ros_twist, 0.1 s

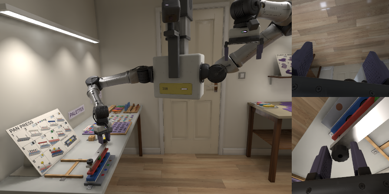R 379 -355 906, 0 0 -100, 96 -28 0, 37. L 342 336 1347, 0 0 -100, 0 -100 0, 94. Base. Camera 1069 288 1333, -88 -44 -19, -44 90 -5

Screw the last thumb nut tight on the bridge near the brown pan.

right_twist: {linear: {x: 0.000, y: 0.000, z: 0.000}, angular: {x: 0.00, y: 0.00, z: 2.07}}
right_gripper: {position: 0.037}
left_twist: {linear: {x: 0.000, y: 0.000, z: 0.000}, angular: {x: 0.00, y: 0.00, z: 0.00}}
left_gripper: {position: 0.094}
cmd_vel: {linear: {x: 0.000, y: 0.000}, angular: {z: 0.00}}
